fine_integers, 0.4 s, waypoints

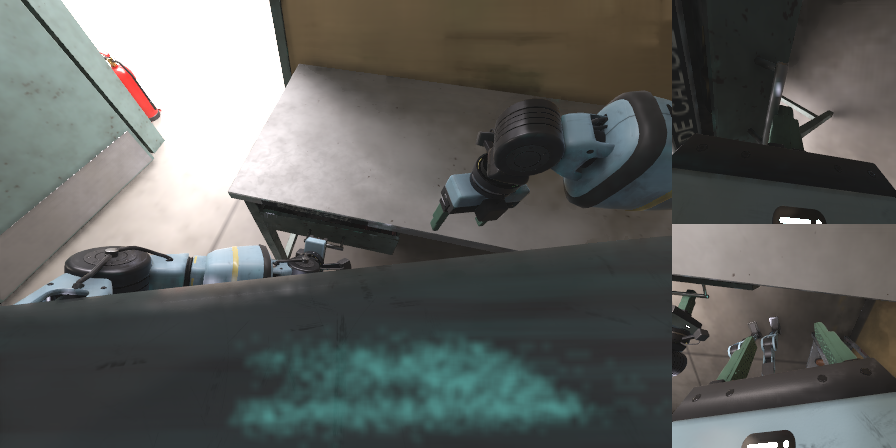R 358 -274 944, 1 -1 -100, 0 -100 1, 81. L 443 -1 696, 64 -23 -73, -69 25 -68, 0. Base. Camera 131 -7 1379, 49 -6 -87, -11 -99 0
35755,-27398,94378,31313,-68,127,8147,44309,-75,69621,-14892,21173,-8281,0,0,0,0

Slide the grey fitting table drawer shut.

35811,-27415,94343,31317,-71,126,8147,46366,-756,69515,-14717,20832,-8626,0,1,-21,1
